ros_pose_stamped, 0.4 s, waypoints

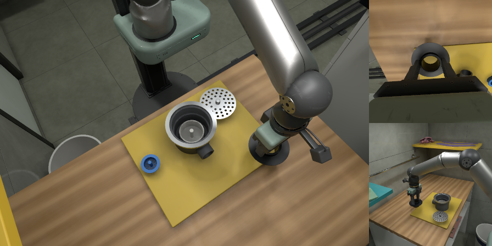R 645 -17 99, 1 0 -100, 0 -100 0, 52. Camera 725 -283 675, -39 20 -90, 56 83 -6
pose: {position: {x: 0.6453, y: -0.0172, z: 0.0993}, orientation: {x: 1.000, y: -0.001, z: 0.004, w: 0.001}}
gripper: {position: 0.0521}

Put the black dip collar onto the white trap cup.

pose: {position: {x: 0.5834, y: -0.0672, z: 0.1514}, orientation: {x: 1.000, y: -0.001, z: 0.002, w: 0.001}}
gripper: {position: 0.0423}
